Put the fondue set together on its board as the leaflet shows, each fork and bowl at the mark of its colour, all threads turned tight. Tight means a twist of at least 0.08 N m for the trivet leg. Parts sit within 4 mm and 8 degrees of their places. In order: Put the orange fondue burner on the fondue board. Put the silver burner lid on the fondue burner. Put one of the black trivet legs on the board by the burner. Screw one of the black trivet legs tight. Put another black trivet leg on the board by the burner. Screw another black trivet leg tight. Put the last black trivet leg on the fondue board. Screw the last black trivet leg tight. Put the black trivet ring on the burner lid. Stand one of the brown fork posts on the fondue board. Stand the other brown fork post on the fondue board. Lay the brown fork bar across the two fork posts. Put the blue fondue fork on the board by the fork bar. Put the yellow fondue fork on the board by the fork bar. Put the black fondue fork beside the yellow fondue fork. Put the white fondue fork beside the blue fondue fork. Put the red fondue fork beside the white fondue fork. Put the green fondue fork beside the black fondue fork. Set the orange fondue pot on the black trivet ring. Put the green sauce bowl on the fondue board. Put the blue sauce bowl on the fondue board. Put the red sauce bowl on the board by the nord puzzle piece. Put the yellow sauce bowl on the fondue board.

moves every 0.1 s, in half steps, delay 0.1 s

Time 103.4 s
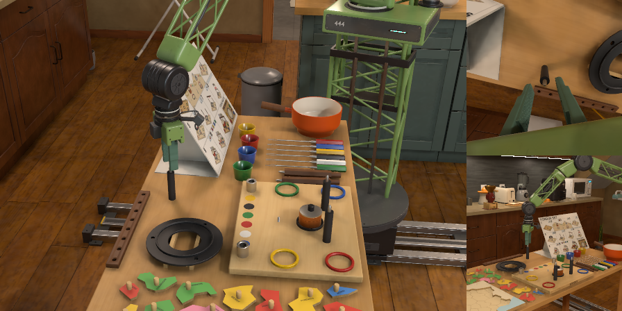C529 R457697586500600500543500410041e512556652

R500550500
R501542498
R500532500
R498522499
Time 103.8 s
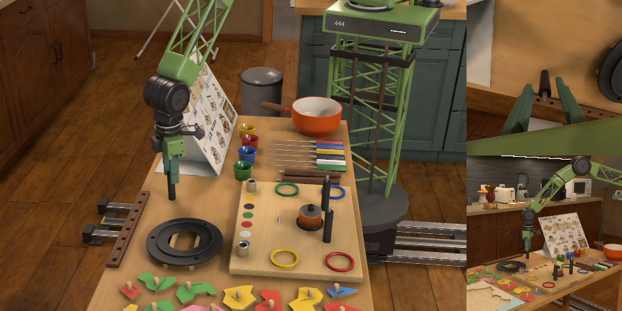C529 R458707586500600500543500410041e511563650

R500510500
hold
R500500500
R500500500500500500460
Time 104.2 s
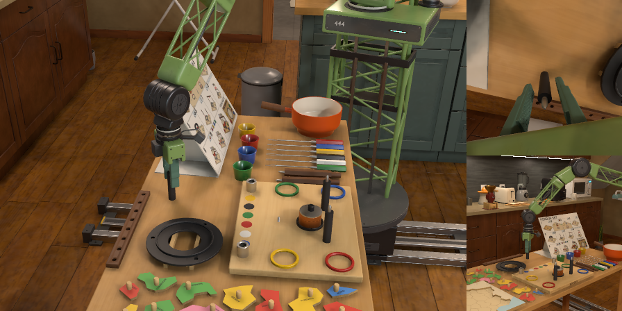C529 R458709586500600500543500410041e510566649

R500500500
hold
hold
hold
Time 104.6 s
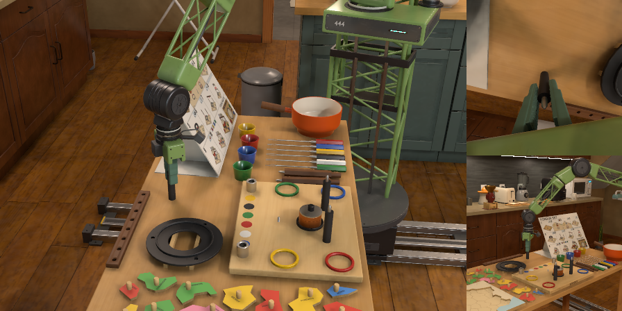C529 R457709586500600500543500410019e510566649

hold
hold
hold
R500490500
R503480499
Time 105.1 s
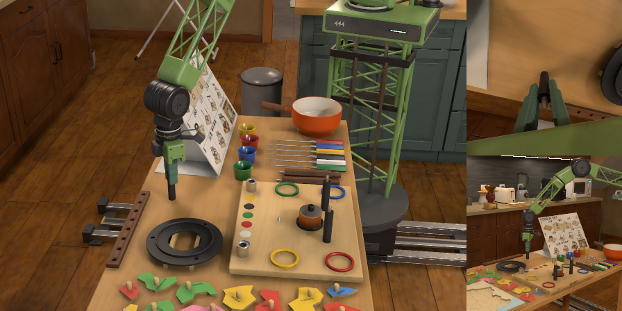C529 R457709586500600500543500410018e510566649

R514480493
R532486483
R558486473500496500500
R582480465500492500500
